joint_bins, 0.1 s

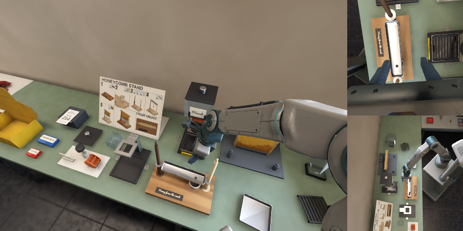R joints -46 29 25 111 6 35 111, 205 473 1029, -20 21 -96, 74 67 0, 66. Torso joints 606. Base. Head 60 47. Camera -36 219 1617, 35 59 -73, 86 -51 0

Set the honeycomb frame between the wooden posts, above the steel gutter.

139 128 129 122 132 137 117 152 128 128 128 128 128 128
